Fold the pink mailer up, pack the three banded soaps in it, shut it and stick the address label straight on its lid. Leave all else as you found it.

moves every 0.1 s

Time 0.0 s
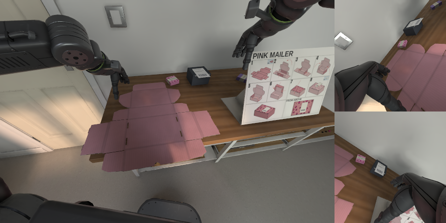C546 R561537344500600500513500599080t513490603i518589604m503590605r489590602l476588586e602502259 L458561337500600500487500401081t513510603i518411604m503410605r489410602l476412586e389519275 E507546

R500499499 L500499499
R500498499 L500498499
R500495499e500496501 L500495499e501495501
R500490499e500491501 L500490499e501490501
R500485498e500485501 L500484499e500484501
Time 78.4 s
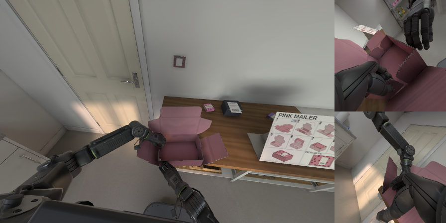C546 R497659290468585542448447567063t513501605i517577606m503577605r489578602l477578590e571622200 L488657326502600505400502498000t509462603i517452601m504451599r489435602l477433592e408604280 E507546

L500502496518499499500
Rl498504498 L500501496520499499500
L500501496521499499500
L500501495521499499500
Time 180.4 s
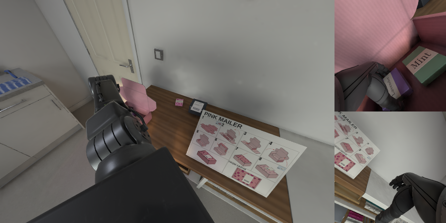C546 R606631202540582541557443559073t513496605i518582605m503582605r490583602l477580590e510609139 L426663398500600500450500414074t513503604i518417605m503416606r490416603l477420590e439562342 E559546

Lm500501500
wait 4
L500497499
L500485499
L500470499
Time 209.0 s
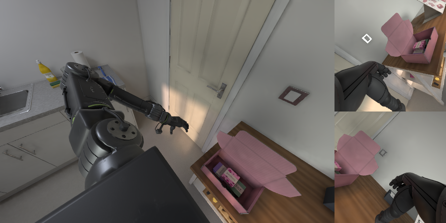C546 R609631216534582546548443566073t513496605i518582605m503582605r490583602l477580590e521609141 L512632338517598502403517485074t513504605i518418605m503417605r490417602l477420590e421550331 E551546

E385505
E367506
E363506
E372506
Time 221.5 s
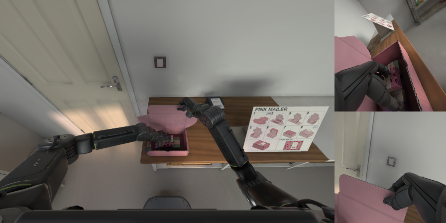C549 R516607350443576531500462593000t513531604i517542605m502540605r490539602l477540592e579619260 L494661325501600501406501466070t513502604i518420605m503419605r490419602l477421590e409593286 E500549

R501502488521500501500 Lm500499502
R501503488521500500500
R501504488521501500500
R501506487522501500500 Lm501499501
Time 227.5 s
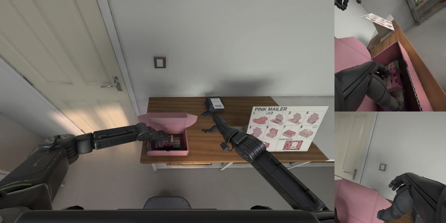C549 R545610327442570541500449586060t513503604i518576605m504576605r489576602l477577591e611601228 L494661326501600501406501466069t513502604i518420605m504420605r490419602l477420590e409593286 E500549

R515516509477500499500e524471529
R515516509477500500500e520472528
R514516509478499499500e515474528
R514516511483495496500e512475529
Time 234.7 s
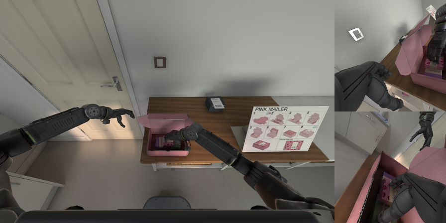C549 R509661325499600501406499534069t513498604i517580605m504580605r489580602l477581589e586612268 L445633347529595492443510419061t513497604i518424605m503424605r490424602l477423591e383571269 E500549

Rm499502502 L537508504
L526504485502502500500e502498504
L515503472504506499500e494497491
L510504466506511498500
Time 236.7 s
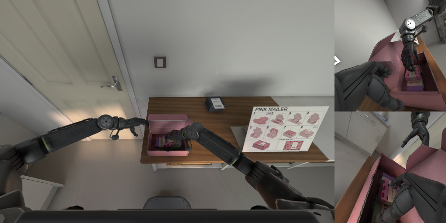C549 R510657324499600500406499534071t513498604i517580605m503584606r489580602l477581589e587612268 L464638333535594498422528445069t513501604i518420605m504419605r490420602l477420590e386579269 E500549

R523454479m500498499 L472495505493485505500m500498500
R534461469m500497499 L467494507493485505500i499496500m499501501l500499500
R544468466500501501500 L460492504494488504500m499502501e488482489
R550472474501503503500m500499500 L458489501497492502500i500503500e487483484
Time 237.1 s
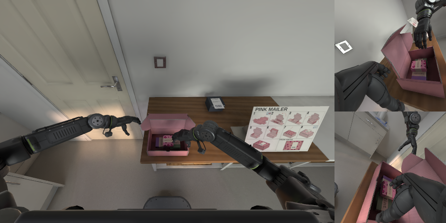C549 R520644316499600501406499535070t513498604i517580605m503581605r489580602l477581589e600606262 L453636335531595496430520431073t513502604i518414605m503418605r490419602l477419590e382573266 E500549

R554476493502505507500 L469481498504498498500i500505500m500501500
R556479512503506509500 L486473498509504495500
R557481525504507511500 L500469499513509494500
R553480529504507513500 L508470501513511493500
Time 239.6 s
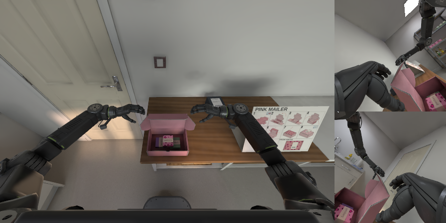C549 R541618342429570503432429518070t513498604i517580605m503581605r489580602l477581589e599603266 L462618342572570503432571482070t513502604i518419605m503419605r490419602l477420590e393591270 E500549

hold
R490505501 L511504502
R479509503 L522508504
R471508503 L530508504
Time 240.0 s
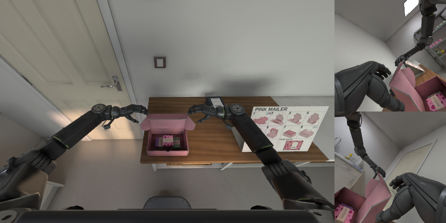C549 R536620343429570503432429518070t513498604i517580605m503581605r489580602l477581589e597604268 L467620343572570503432571482070t513502604i518419605m503419605r490419602l477420590e395592271 E500549

R468504502 L533505502
R467502498 L534502499
R469502494501500500500 L533501495
R478504484 L524504486e503504499
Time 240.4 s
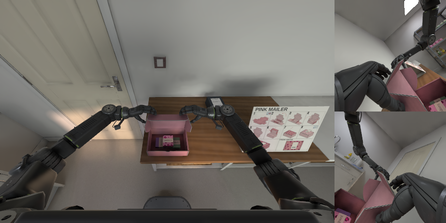C549 R526621343429570503431429517071t513497604i517580605m503581605r489580602l477581589e593607269 L477621343571570503431571482072t512504604i518419605m503419605r490419602l477420590e399595274 E500549

R489509475e506506484 L515508477t500498501
R496512470t500502501 L506512470t500497501
R499514469 L503514468t500496501
R500516469 L501516468t501495501
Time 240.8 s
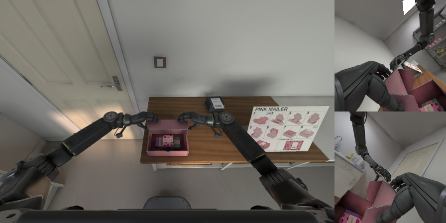C549 R523625333429570504431429517072t511496604i517581605m503581605r489580602l477581589e596609262 L481625333571570504431571482072t511504604i518419605m503419605r490419602l477420590e397597269 E500549

R500518470t502503501 L500518469t502495501
R502520471i500499501 L498520471i500500501
R504522473t503504501 L496521473t503496500
R508524476t502502501i500497501r500499500l500499500 L493523475e495503483
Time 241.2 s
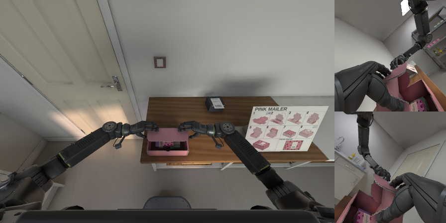C549 R524631324428570504432429517073t512497605i517582605m504585605r489580602l477581589e597611253 L480631325572570504432571483072t512502605i518418605m504415605r490419602l477420590e394599261 E500549

R511525479t501507501i500493501m499494501r500495500l500495502 L490524478t501496501i500504501r500505500l500502501
R514525481t500506501m499491501 L487526480t500495501i500505500m499506500l500503501
R515524483t500505500i500495500m499493500 L486525482500500501500t499495501
R511517489m499495500 L490517488t500496501i500502500m499504501
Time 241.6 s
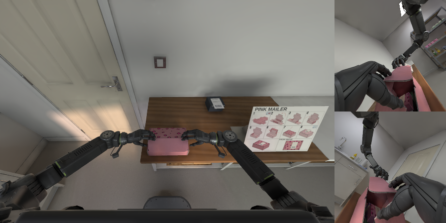C549 R529641316428570504432429517062t512504606i518575606m504582605r489576602l477575592e598613246 L475641316571570504432571483063t512496605i518423606m503418605r490424602l477423591e393601255 E500549

R506508494 Lt500505499i500496499r500495500l499496499
Rt500494499i500506500m500498501r500505500l499506498 L498502497i500496500r500495500
Lm501502500l500497499
Rm500497500 Li500499500m501503500
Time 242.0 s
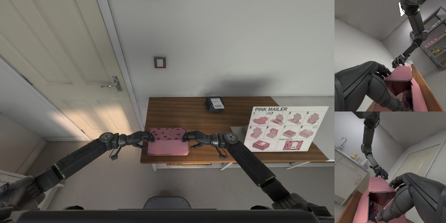C549 R530642316428570503432429517069t512500605i518580606m503582606r489580602l477580590e598613244 L475642315571570504431571483070t512501604i518419606m503418606r490419602l477419589e392601254 E500549

Rl500502499 L500499499
Rm500497500
Rm500497500 Lm500503500
R500499498 L500498498
Lm500503500
hold
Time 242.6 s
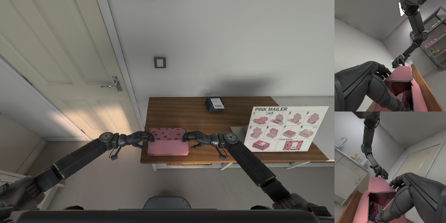C549 R529642315429570503432429517070t512499605i518581606m503581605r489581602l477580590e599613244 L475642315571570504431571483070t512502604i518419605m503420605r490419602l477419589e392601253 E500549

Rm501497500
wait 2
R503486499500502496500t500503499i500497499m500499500r501497500l500498501 Lm501502499
R506474499500505492500t500503500e523483497
R502471503500508488500i500497500m500501500r500497500e527478500
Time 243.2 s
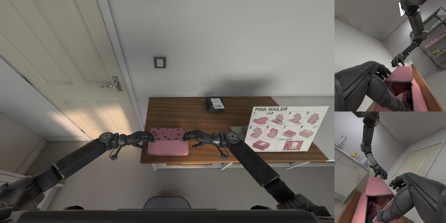C549 R531638315432573505429432519065t513501604i518578605m503580605r490578602l477578590e602610243 L475641315571570503431571483069t512502604i518419605m504420605r490419602l477419589e392601253 E500549

R495477506499511486500t500507501i500498501m500496500 Lm500501500
R490481510499512484500t500501500i500499500m500497500 L500500499
R488483511500512483500t500504500i500497500m500499500 L500500499
R487484510500513483500t500497499i500500499m500499500 Lm500500501
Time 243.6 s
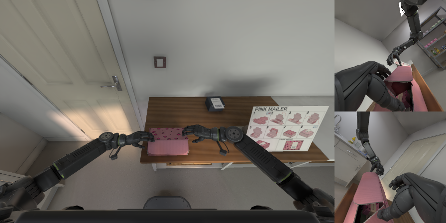C549 R529631319449585512420448530059t513504605i518576606m503578605r489577602l477578591e610602247 L475641315571570504431571483069t512502604i518419605m504420605r490419602l477419589e392600254 E500549

R486485507499514485500i500501500
R483488502498516488500t500497500
R480492498497518491500
R477495494497519493500
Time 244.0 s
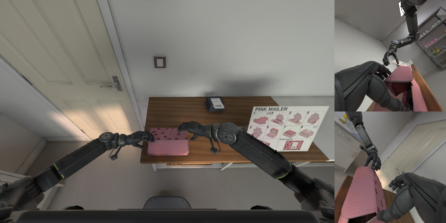C549 R523627321466593517420462546062t512502604i518577605m503577605r489577602l477578591e610600252 L475641315571570504431571483070t512502604i518419605m503420605r490419602l477419589e392600253 E500549

R476496493496520494500
R476496493496521494500
R476497492496521494500
R475499491497521495500
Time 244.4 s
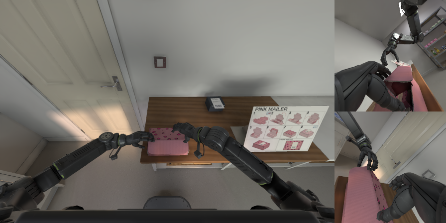C549 R515626319478596519431471567062t513502605i518577605m503577605r489577602l477578591e598611251 L475641315571570504431571483070t512502604i518419605m503420605r490419602l477419589e392600253 E500549

R474504489497522496500
R471511486499522498500
R469518483501521499500
R474522488504517501500
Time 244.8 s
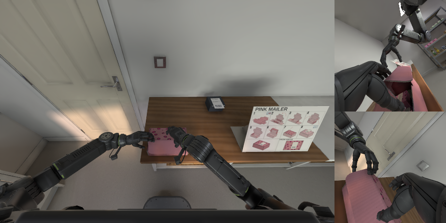C549 R507629315486597521448474581062t513502605i518577605m503577605r489577602l477578591e580622246 L475641315571570504431571483070t512502604i518419605m503420605r490419602l477419589e392600253 E500549

R481523494506512502500 L499498501m501500500
R490517498505506502500 L488491512499500502500
L478483525499500505500
L483485536497500510500m500501500
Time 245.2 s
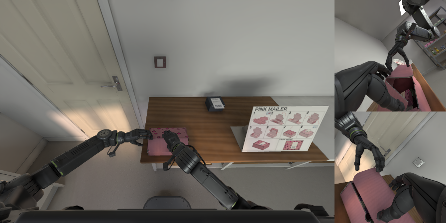C549 R500635314487595528460469586062t513502605i518577605m503577605r489577602l477578591e573625239 L472640318570571503430570482070t512502604i518419605m504419605r490419602l477419589e391598256 E500549

L496492541496500515500m499500500e504483537
L507499543495499519500
L511501543495499521500
Ri500499500 L512501542496499521500
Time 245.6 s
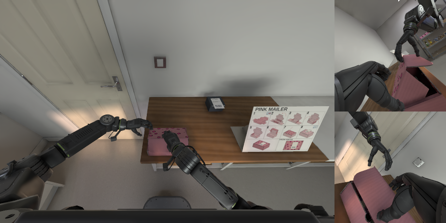C549 R500636314487595529460469586062t513502605i518577605m503577605r489577602l477578591e573625239 L471638334554584498417552479070t512502604i518419605m503419605r490419602l477419589e395593270 E500549

L513502541496499521500
L517506539496501521500
L522513535497504521500
Ri500498500 L530524528498509519500
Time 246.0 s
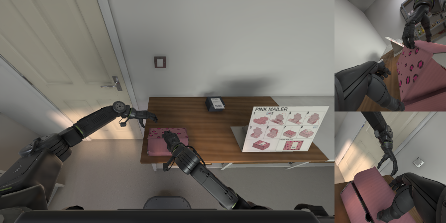C549 R500636314487595529460469586063t513502605i518577605m503577605r489577602l477578591e573625238 L475641348531595492407529478070t512502604i518419605m503419605r490419602l477419589e406589286 E500549

L537533520498512516500e564498540
L539538512499513513500
L535536506500512511500
L527531498500508507500
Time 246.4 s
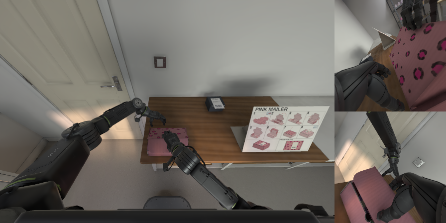C549 R500636313487595529460469586063t513502605i518577605m503577605r489577602l477578591e573625238 L487654354513598487401512492070t512502604i518419605m503419605r490419602l477419589e428589298 E500549

Ri500498500 L518524493
L509515492
hold
L501501497501500500500
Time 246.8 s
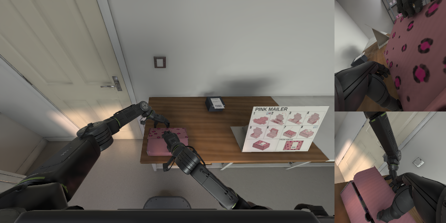C549 R500636313487595529460469586063t513502605i518577605m503577605r489577602l477578591e573625238 L491660353509599486401509495070t512502604i518419605m503419605r490419602l477419589e436591298 E500549

Ri500497501
hold
R500501500501500500500
R501506504505500502500
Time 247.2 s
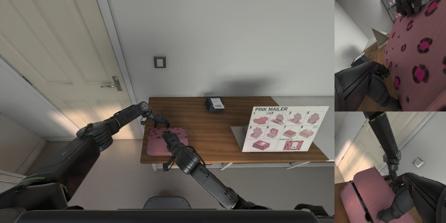C549 R500636314487595529460468586062t513501605i518577606m503577605r489577602l477578591e573625238 L491661353509599487401509495070t512502604i518419605m503419605r490419602l477419589e435592298 E500549

R501513508509500504500
R501516513t500501500i500498500
R500516516502500501500i500499500r500498500l500499500
R499513520493500497500t500508500i500498500m500498500r500495500l500496501
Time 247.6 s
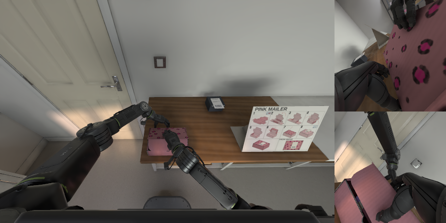C549 R500641319484592535462462584064t513500604i518577605m503577605r489576602l477577591e574625237 L491661353509599487401509495070t512502604i517419605m503419605r490419602l477419589e435592299 E500549

R498512521488500494500t499509500i500497500
R499512515488500494500i500496500m500497500r500496500l500497501
R499515507490500496500t499508500i500495500r500497500l500497500
R499517496492500497500m500498500
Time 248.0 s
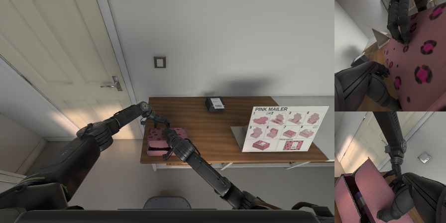C549 R500646323490597522460475588060t514503604i518576605m503575605r489571602l477572592e571625246 L491661353510599487401509495070t512502604i518419605m503419605r490419602l477419589e435592298 E500549

R500517489494500497500t499505500i500497500
R500513490t499503500m500499500
R500507493497500498500t498502500
Rt499503500i500498500m501497500
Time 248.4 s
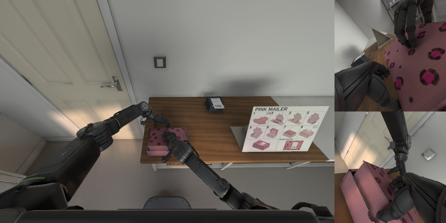C549 R500649321492598518460480589063t514501604i517578605m503578605r489570602l477572591e570625245 L491661353510599487401509495070t512502604i518419605m503419605r490419602l477419589e435592298 E500549

Rt498503501i500498501
hold
R500502497500499500500
R503505490505501502500t498505500i500496500
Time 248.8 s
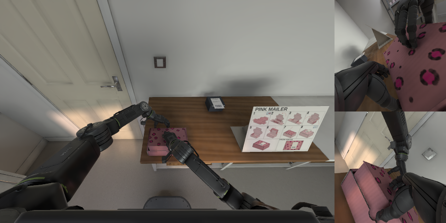C549 R500649320492598518460480589064t514501605i517578605m503578605r489570602l477572591e570625245 L491661353510599487401509495070t512502604i518419605m503419605r490419602l477419589e435592298 E500549

R505508482510503504500t499510500i500494500m501494500
R506510475509502504500t499517499i500489500m500492500e512499466
R504512474506501503500t500515499m500495500r500507500l500504500e509498471
R502517479t499491499i501503500m500502500l500506499e505498480
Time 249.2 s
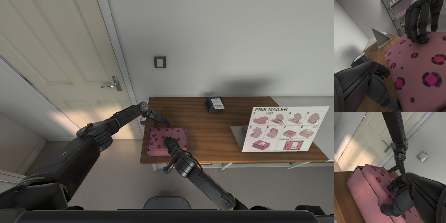C549 R501652314488595528463470588043t513516604i517572605m503573605r489572602l477573592e574625234 L491661353510599487401509495070t512502604i518419605m503419605r490419602l477419589e435592298 E500549

R500520486t499486500i501506500l500505499
R500515493i501506500m500504500
Rt500495500i501503500
R500502498i500500501m500500501
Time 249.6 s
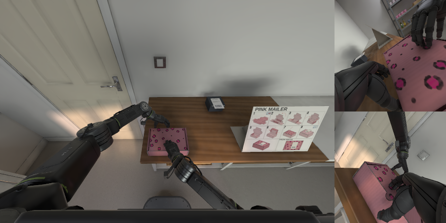C549 R502657311488595529463469588063t512503604i518578605m503578605r489577602l477578590e574625230 L491661353510599486401509495070t512502604i518419605m503419605r490419602l477419589e435592298 E500549

Ri500499500
hold
R501498499m501498501 L499496500
R506482498 L493479501
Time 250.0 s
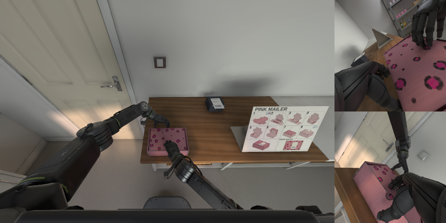C549 R502657311488595529463469588063t512502604i518577605m503578606r489577602l477578591e574625230 L491660353509599486401509495070t512502604i518419605m503419605r490419602l477419589e435592298 E500549

R515465497m501497500 L484460502
R530462499499499499500m500499499 L470452495e452479497
R544471501498498499500 L458455485e443479490
R554480504497497498500 L451464475
